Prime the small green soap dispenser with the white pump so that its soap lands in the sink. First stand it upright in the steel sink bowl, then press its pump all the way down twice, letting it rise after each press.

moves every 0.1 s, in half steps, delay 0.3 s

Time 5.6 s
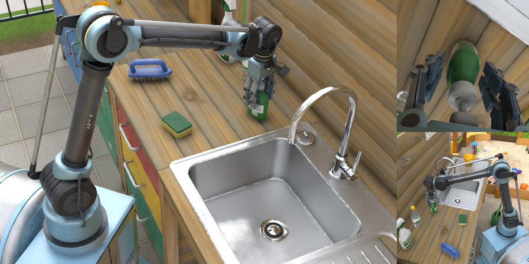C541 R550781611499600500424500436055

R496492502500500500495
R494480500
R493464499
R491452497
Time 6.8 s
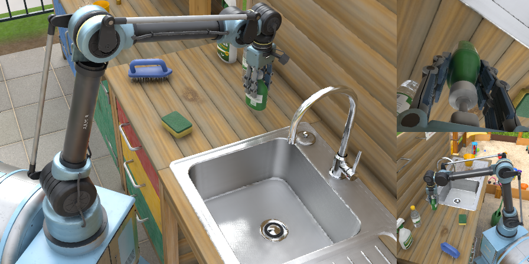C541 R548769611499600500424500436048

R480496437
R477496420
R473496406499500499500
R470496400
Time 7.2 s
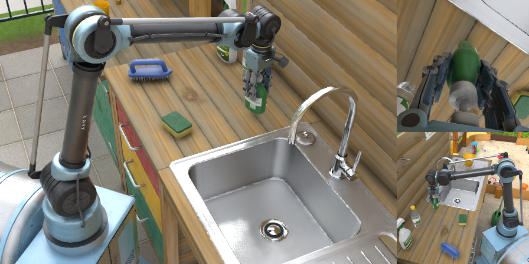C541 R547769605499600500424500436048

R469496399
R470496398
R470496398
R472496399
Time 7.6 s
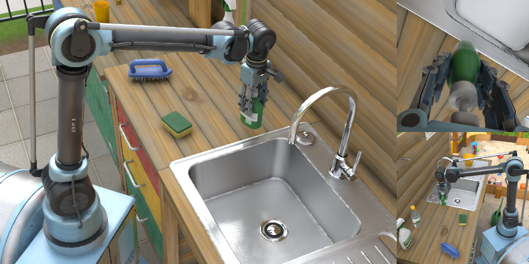C541 R541769585500600500424500435048

R472498399
R472502399
R470514400
R472526405
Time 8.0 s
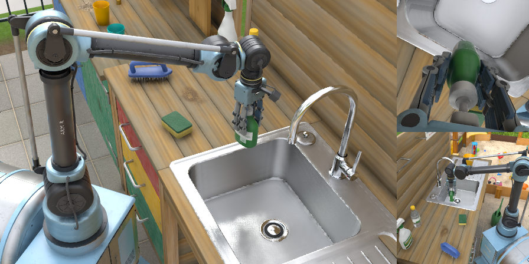C541 R536770563500600500424500435048

R476542414
R480556428
R486570448
R489580465
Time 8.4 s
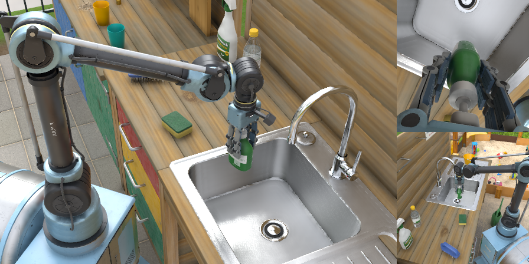C541 R530774542500600500424500436048

R494588483
R497590494500500500500
R499590499
R499588501
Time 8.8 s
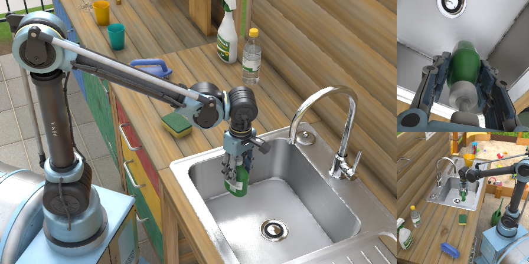C541 R527791531500600500424500436048

R499578501
R499566501
R499546501
R499530501
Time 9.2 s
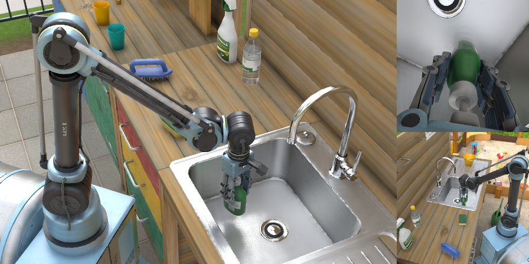C541 R527812531500600500424500436048

R497518500
R500514500
R499506501
hold
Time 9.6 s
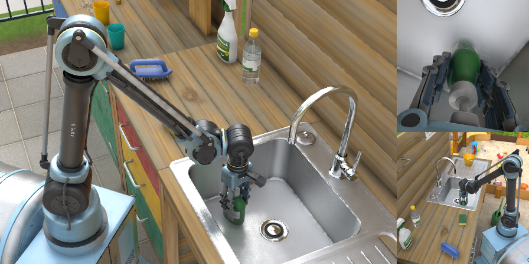C541 R527822531500600500424500435048

hold
R499496501
hold
hold
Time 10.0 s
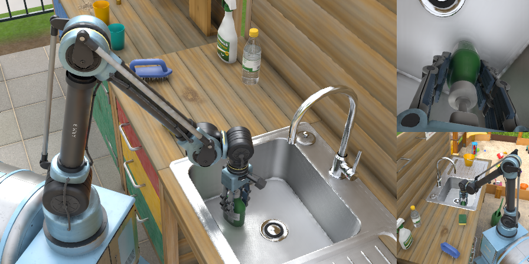C541 R527823531500600500424500436048

hold
R499498499500500500519
hold
hold
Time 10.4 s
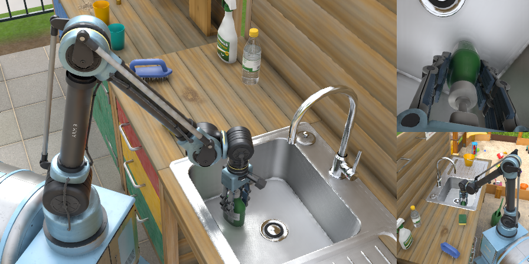C541 R527823531500600500424500436048

R499498501
R499492501500500500497
R499476501
R499454501500500500493
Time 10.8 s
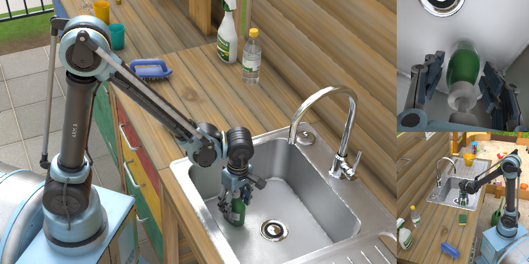C541 R527823531500600500424500436067

R499428501
R499412501500500500495
R497408500
R499418501499500499497
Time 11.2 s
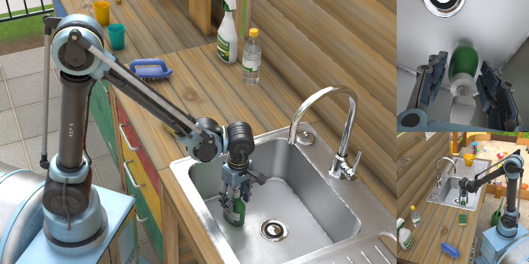C541 R527817531500600500424500436058

R499436501
R499458501
R497480500
hold
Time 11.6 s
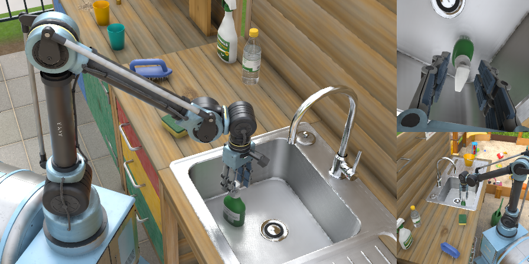C541 R527799531500600499424499435050

R500498500
R500498500501500499460
R499498501501500499460
R499498501500500500460
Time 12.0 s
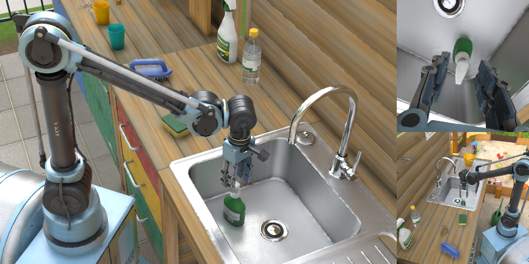C541 R527795531500600499424500436050

R499498501500500500474
hold
hold
hold
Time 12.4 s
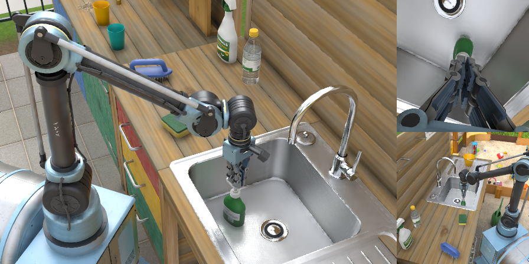C541 R527795531500600500424500436000

hold
R499508501
R500520503
R501522501
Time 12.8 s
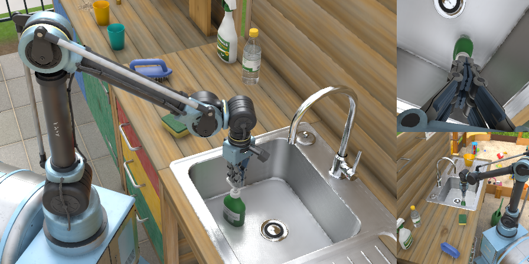C541 R527795531500600500424500436000

R499518501
R497518500
R499520501
R499520501
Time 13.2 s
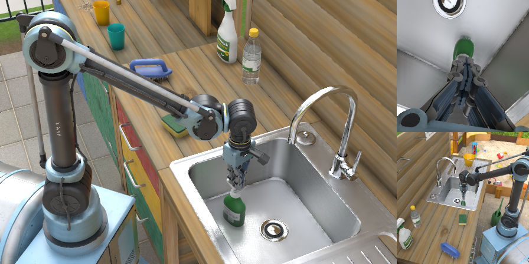C541 R527799531500600500424500436000

R499522501
R499524501
R500526500
R500530500
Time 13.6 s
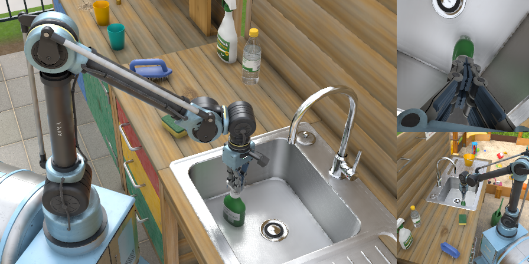C541 R527801531500600500424500436000

R499532501
hold
hold
hold
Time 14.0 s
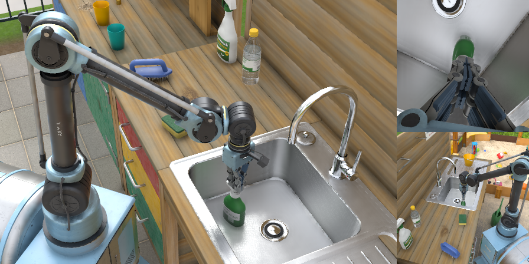C541 R527801531500600500424500436000

hold
hold
R499512501
R499494501
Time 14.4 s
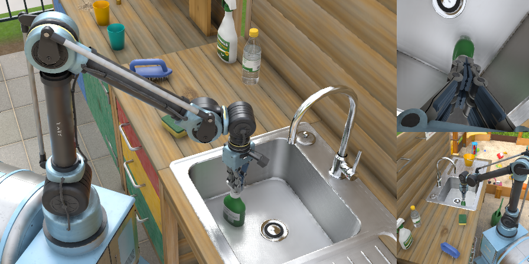C541 R527801531500600500424500436000

R499478501
R499474501
R499480501
hold
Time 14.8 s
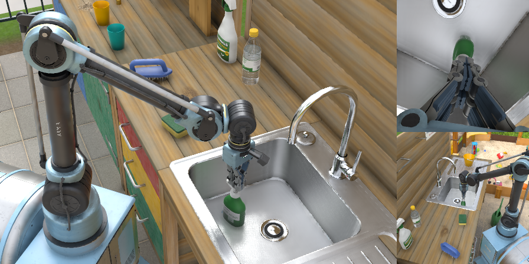C541 R527799531500600500424500436000

R500506500
R499518501
R499522501
R497518500
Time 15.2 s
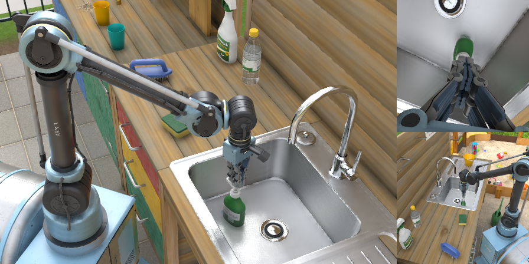C541 R527796531500600500424500436000

R497518500
R497520500
R497520500
R497522500
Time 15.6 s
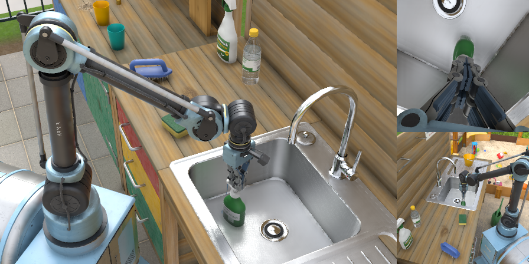C541 R528799531501600500424500436000

R497524500
R497526500
R497530500
R497532500
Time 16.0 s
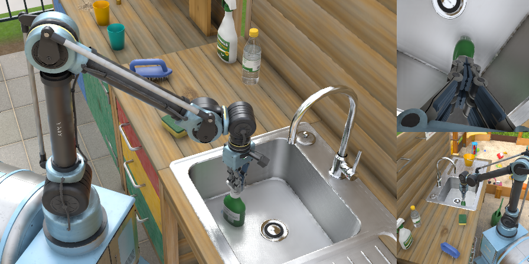C541 R528801531501600500424501436000

hold
hold
hold
hold
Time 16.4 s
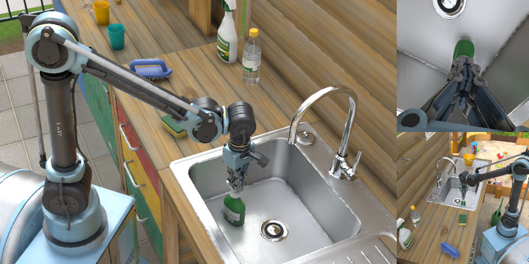C541 R528801531501600500424501436000

hold
R497512500
R497490500499500501510
R494458500499500501503
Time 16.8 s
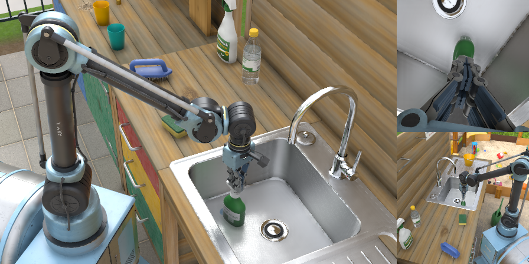C541 R528801531501600500424501436000

R492436500500500500527
R486428498
R481430493500500500540
R479434491500500500538
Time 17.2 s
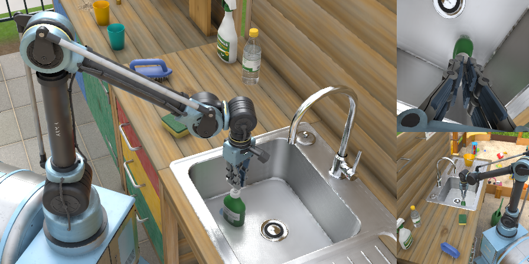C541 R527795531500600500424500436008

R476438491500500500540
R476438491
R477438492500500500539
R477440492
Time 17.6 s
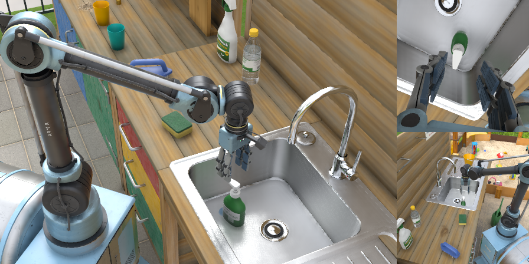C541 R523781529500600500424500435062

R479444494499500499525
R483454495
R487468496
R493484499
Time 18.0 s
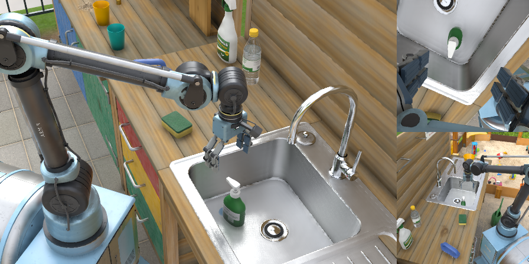C541 R519768527500600500424500435111

hold
hold
hold
hold
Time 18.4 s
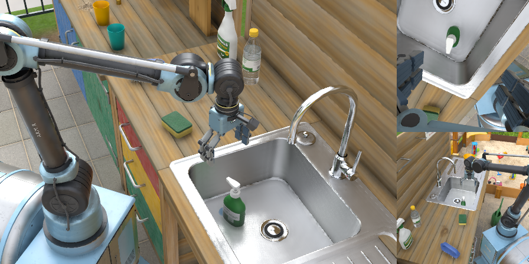C541 R517763527501600500424500435120

hold
hold
hold
hold
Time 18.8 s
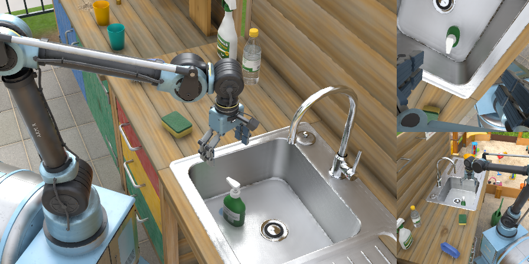C541 R517763527501600500424500435120

hold
hold
hold
hold
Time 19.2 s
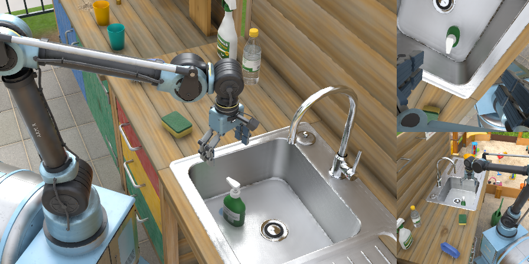C541 R517763527501600500424500435120

hold
hold
hold
hold
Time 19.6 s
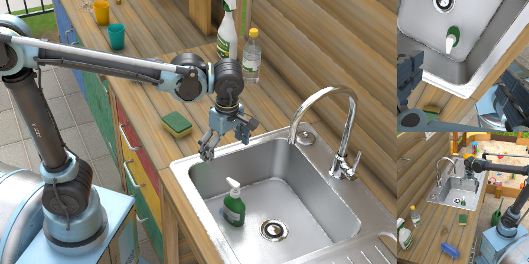C541 R517763527501600500424500435120

hold
hold
hold
hold
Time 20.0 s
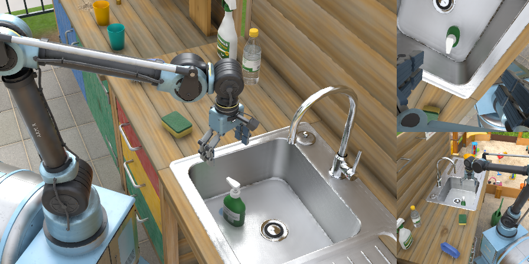C541 R517763527501600500424500435120

done
